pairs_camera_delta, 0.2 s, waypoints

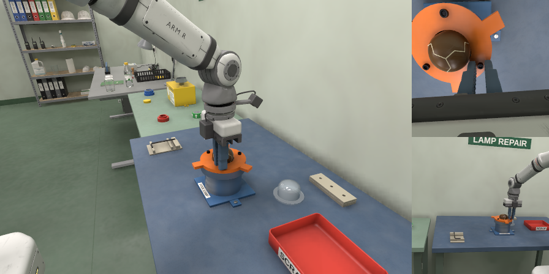R 36 61 592, 4 90 43, 41 38 -83, 15. Camera 419, -4 -90 -42

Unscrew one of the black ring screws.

position x=+0 y=+0 z=+0 rotation rx=+0.4 ry=+16.6 rz=+8.1 grip=+8
